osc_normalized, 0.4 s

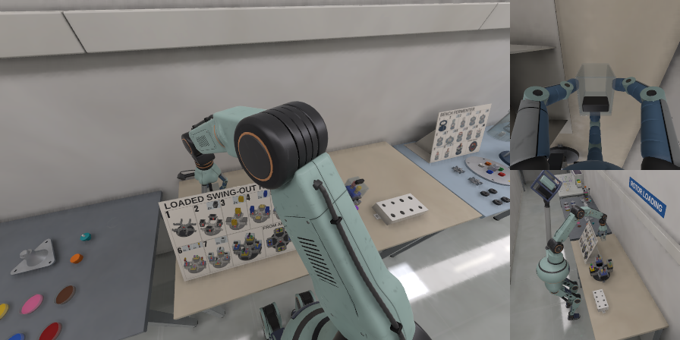R 503 243 116, 1 0 -100, 88 -48 0, 54, tips 0 -34 147, 31 18 146, -30 17 146. Base. Camera 51 188 683, 66 -18 -73, -27 -96 0

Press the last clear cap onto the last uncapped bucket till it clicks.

[-0.078, -0.515, 0.263, 0.000, 0.000, 0.000, 0.45, 0.000, 0.000, 0.000, 0.003, -0.009, -0.003, 0.000, 0.000, 0.000, 0.000, 0.000, 0.000]
